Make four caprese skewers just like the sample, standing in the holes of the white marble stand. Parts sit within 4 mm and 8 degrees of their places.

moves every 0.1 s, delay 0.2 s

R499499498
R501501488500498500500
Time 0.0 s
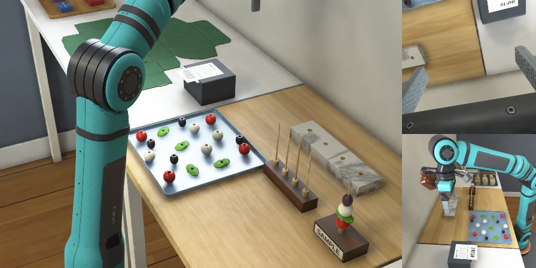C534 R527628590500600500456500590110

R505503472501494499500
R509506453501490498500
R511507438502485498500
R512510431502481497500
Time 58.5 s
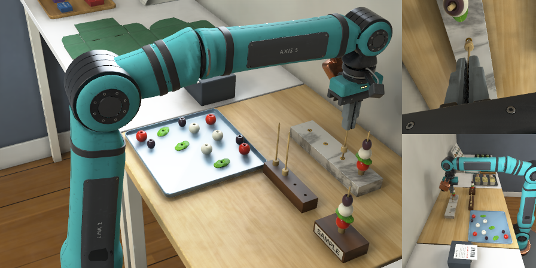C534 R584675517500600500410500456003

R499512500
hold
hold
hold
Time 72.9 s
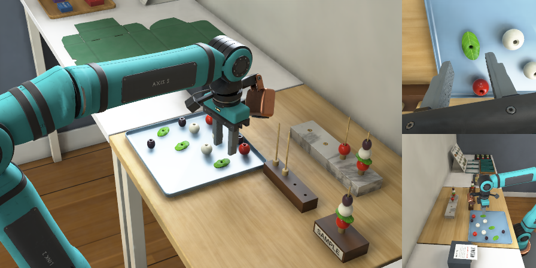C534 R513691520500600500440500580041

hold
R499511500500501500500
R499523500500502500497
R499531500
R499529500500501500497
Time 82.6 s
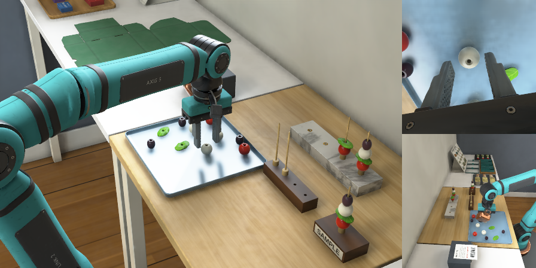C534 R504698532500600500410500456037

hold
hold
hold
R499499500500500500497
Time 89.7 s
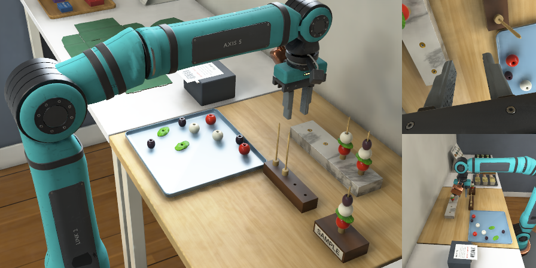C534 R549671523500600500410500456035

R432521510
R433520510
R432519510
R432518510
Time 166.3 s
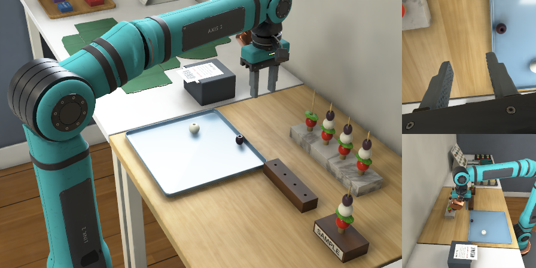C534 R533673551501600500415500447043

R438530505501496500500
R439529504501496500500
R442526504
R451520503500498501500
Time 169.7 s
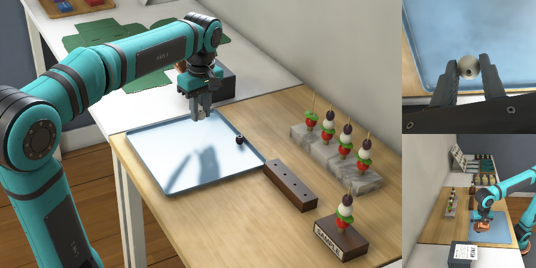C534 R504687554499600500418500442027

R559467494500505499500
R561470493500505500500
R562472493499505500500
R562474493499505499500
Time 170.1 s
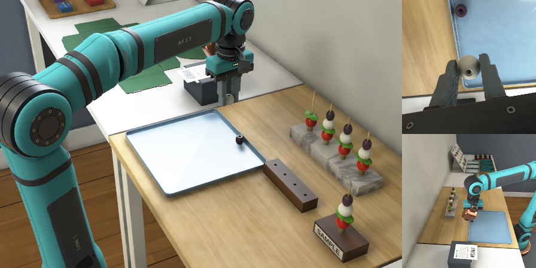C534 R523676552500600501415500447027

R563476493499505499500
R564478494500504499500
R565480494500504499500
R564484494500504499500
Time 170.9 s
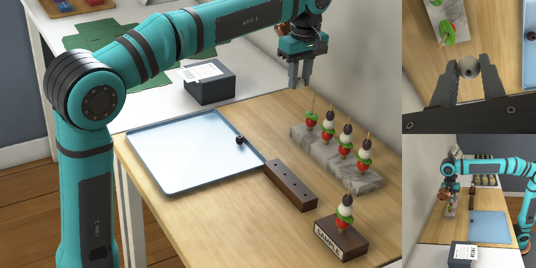C534 R564664547500600501411500455027

hold
hold
R500499500500500499500
hold
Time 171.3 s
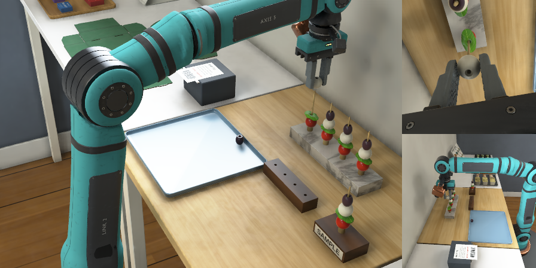C534 R570663546499600500411499455027

hold
R499504499
R499507499
R499511499
R499513499
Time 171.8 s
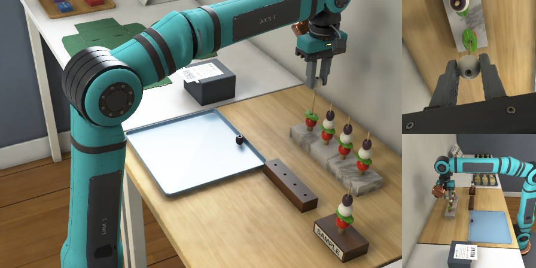C534 R570664547500600500410500455027

R499518499
R499525500
R499532500
R499535500
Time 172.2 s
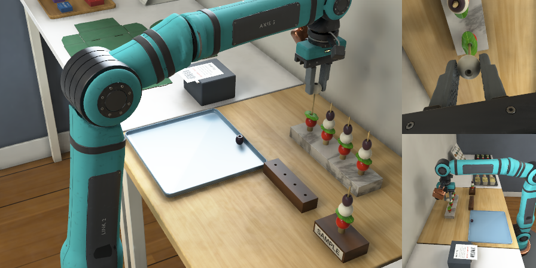C534 R570669546500600500410500455027

R499532499
R499525499
R499515499
hold
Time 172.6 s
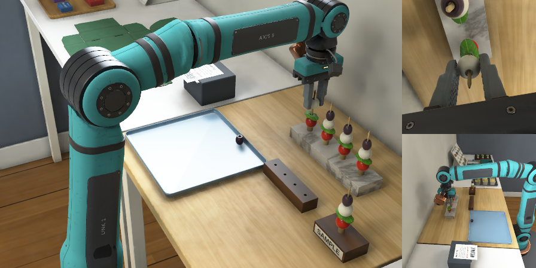C534 R570680547500600500410500455027

hold
hold
R500500499501500500514
hold
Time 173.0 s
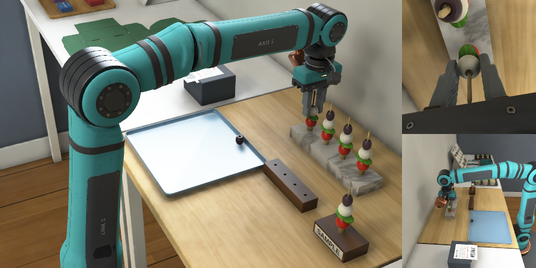C534 R570683547500600500410500455027

hold
hold
hold
hold
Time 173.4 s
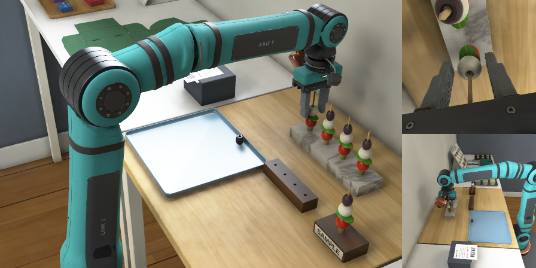C534 R570683547500600501410500455041

R499483500500501500500
R498466500500504500500
R496449499500513500500
R492445498500522500500
R483456497500529500500
R472473495500532500497
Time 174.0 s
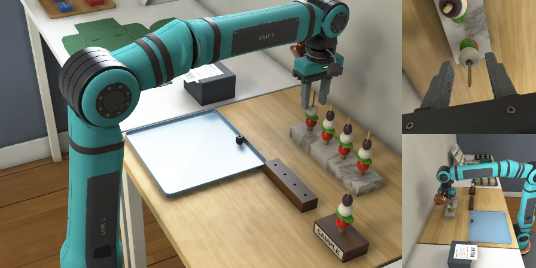C534 R569673547500600501407500462041

R463494494500535500500
R459509493500537500500
R459520494500539500497
R461525495500540500500
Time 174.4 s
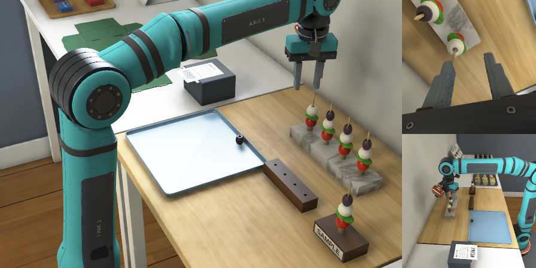C534 R561665545500600500400500499038

R462527494500540500500
R463528494500540500500
R462529494500540501500
R460530494500540500500
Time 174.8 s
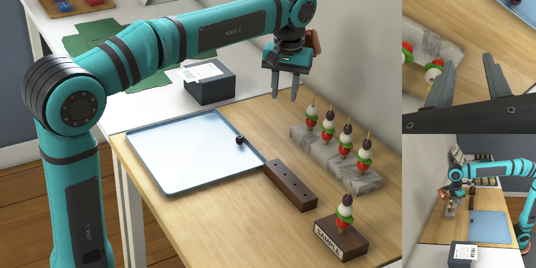C534 R548673544500600500410500543035

R457533494501539500500
R455533493501536500500
R460529493501527500500
R467522495500517500500
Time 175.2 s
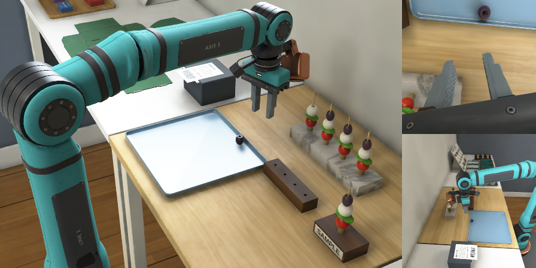C534 R535684543500600500438500579035

R480512497500508500500
hold
hold
R499499499
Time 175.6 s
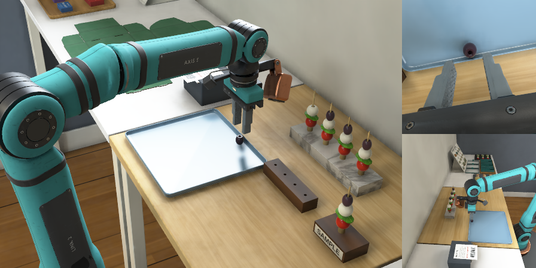C534 R524691541501600500455500590035

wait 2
R501510500
R502521501500500500497
R502529501
R501527500500500500497
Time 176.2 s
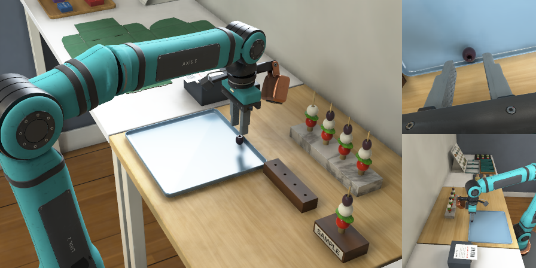C534 R524693541500600500456500590033

R500518499
R499508499500500500497
hold
hold
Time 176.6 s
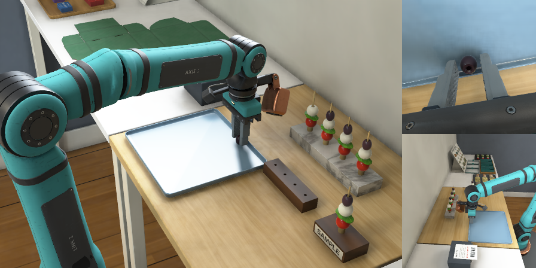C534 R525701542500600500456500590026

R500499499500500500497
hold
R500499499500500500497
hold
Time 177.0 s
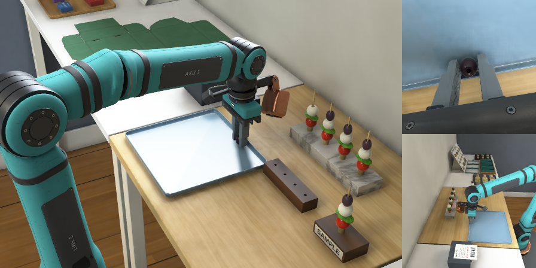C534 R525701542500600500456500590023

R499499500500500500497
hold
hold
hold
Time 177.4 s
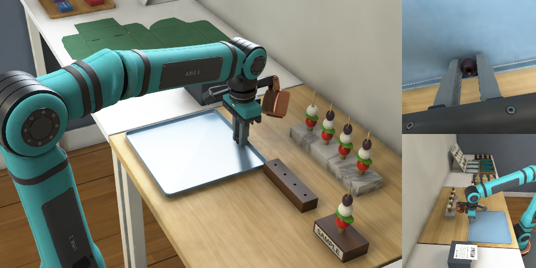C534 R525701542500600500456500590020

R501483499500495500500
R504467500500489500500
R512453501500478500500
R521450502500468500500
R528454503500461500500
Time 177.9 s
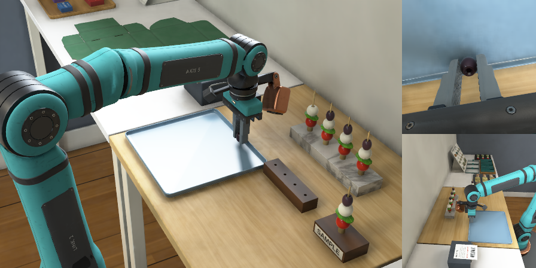C534 R526696542500600500449500586020

R531459503500459500500
R532465503500459500500
R533468503500459500500
R533470504500458500500
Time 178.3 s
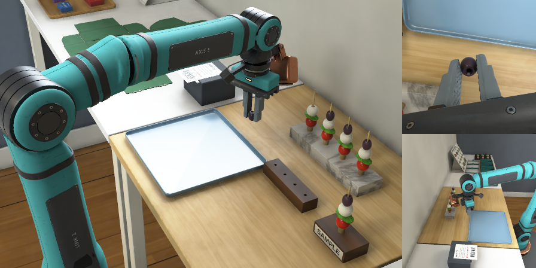C534 R535681543500600500418500557020

R535472504500458500500
R537473505500458500500
R540475505500458500500
R546477505500459500500
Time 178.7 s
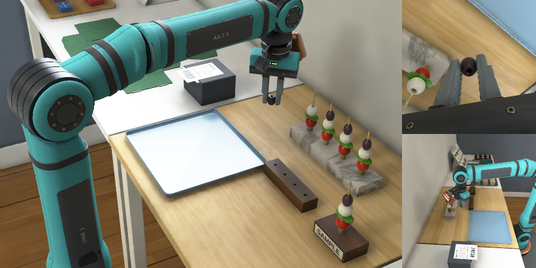C534 R546671544500600500401500513020

R549480505500462500500
R547487505500471499500
R538494504500480499500
R523498502
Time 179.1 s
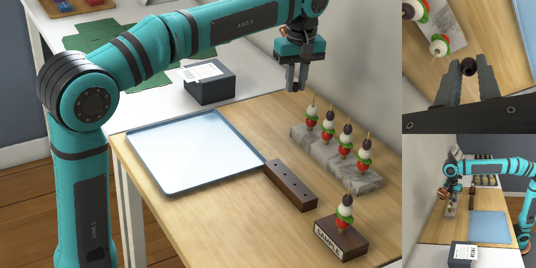C534 R562664546500600500405500467020

R511499500500496500500
hold
hold
hold
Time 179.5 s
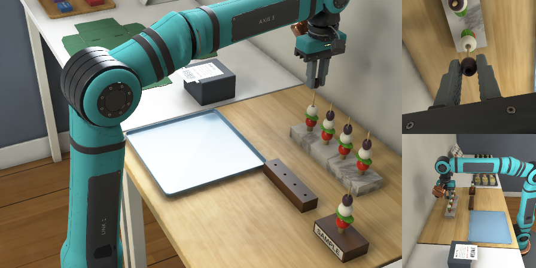C534 R570663546500600500410500456020

R499504500
R499508500
R499511500
R499513500
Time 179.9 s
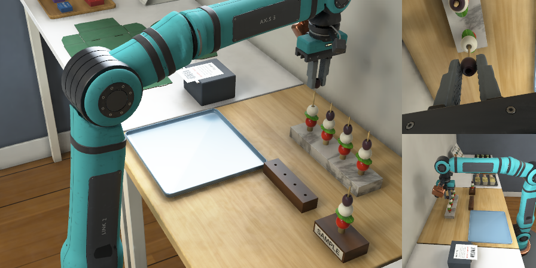C534 R570664546500600500410500456020

R499519500
R499525500
R499528499
R499524499
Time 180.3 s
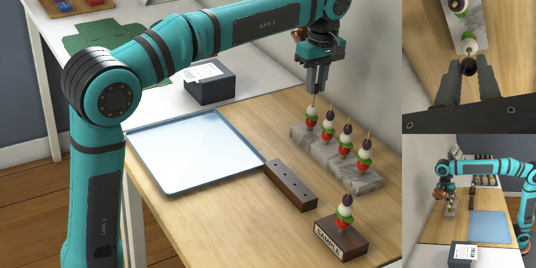C534 R570669547500600500410500456020

R499515499
hold
hold
hold
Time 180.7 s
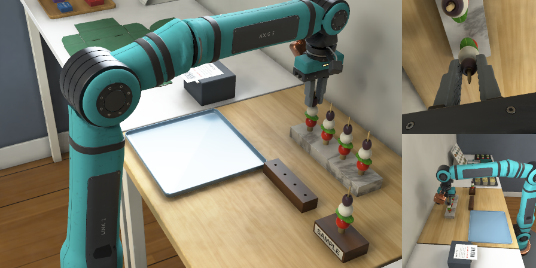C534 R570677547500600500410500456020

R499500499500500500513
hold
hold
hold
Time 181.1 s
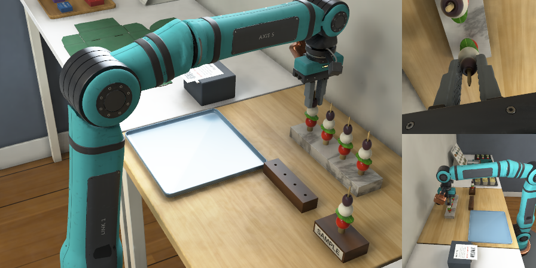C534 R570677547500600500410500456033

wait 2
R498483498501509500500
R496469496503520500500
R493458491504531501500
R489459485505538501540
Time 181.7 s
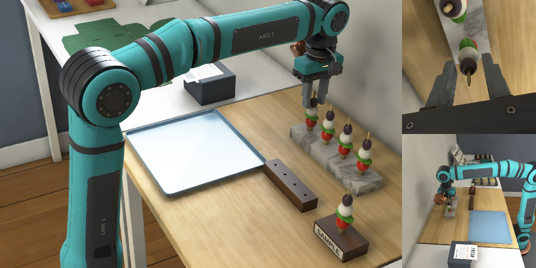C534 R569674546500600501407500463033

R486464480504541501540
R484470478505542500540
R482476476504542499540
R481480475505542499527
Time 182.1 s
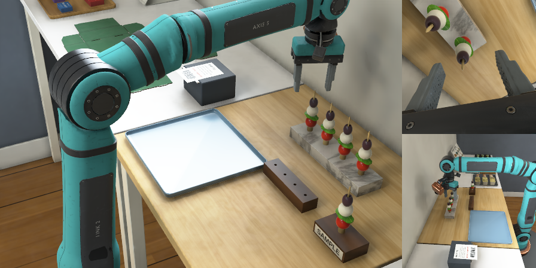C534 R565661541500600506400500507083

R480484473504542498500
R479486471504542498500
R477488469504542497500
R475489466504542497500
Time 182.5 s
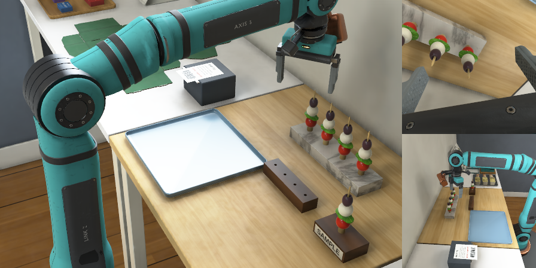C534 R559656533506599510415500553110

R470490460503539497500
R465491453502533497500
R461494448501522498500
R460495446
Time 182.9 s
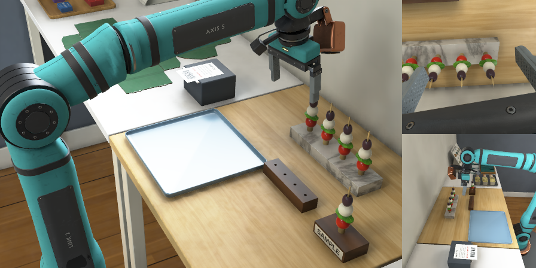C534 R550653521514599509447499585110

R465497453
R473499464
R483500478
hold
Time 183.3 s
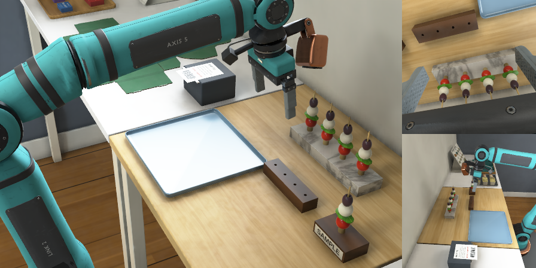C534 R538652505516598509456499590110

hold
hold
hold
hold
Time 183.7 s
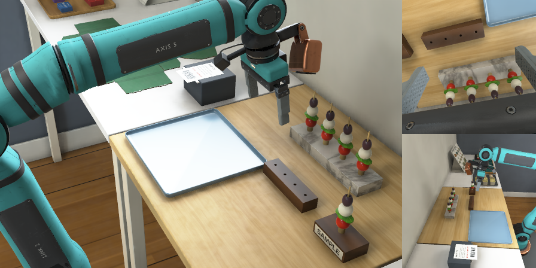C534 R536652502515598508456500590110

hold
hold
hold
hold
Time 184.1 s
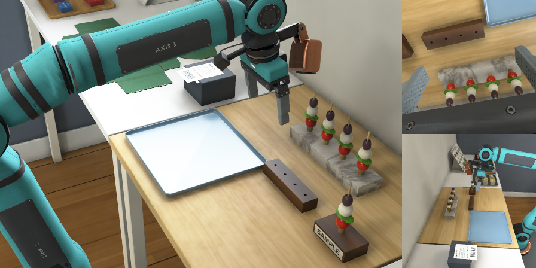C534 R536652502515598508456500590110

hold
hold
hold
hold
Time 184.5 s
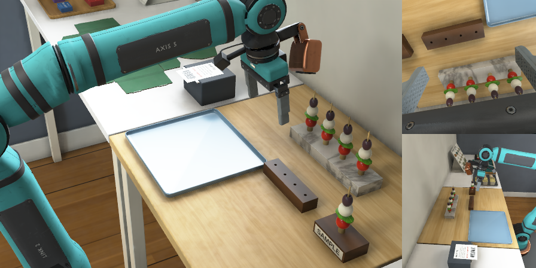C534 R536652502515598508456500590110

done
